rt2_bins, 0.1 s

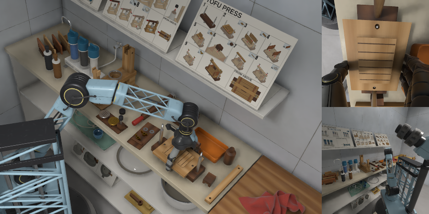R -128 -681 46, 1 -1 -100, 50 -87 1, 139, tips 0 -82 177, 30 80 179, 0 80 179, -30 80 179. Camera -1097 -153 1422, 66 -27 -70, -30 -95 9

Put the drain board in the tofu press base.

0 128 128 128 128 128 128 17 128 126 128 128 130 128 128 130 128 128 130 128
